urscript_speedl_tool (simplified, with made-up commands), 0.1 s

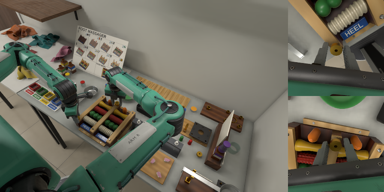R -111 712 606, 0 100 0, 98 0 -17, 35. L -307 712 494, 0 100 0, 20 0 -98, 35. Base. Camera 780, 5 73 69, 100 -6 0

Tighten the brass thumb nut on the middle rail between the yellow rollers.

right: speedl(in_tool([-0.002, -0.001, 0.003, 0.02, 0.03, -2.23]), a=5)
right: rq_move(174)
left: speedl(in_tool([0.000, 0.000, 0.000, 0.02, 0.00, -2.23]), a=5)
left: rq_move(173)
set_base([0.000, 0.000, 0.00])
